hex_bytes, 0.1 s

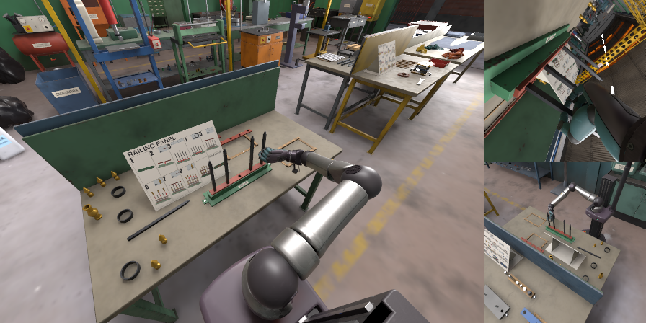R 101 610 694, -63 2 77, -77 2 -63, 0, tips 18 35 107, 19 57 109, 5 40 64, -10 43 56, -22 42 51. Base. Head -31 45. Camera 753, 0 71 71, 100 0 0

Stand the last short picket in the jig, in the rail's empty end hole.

820801802800800800FFF800800800800800800800800800800800800800800800800800800800800
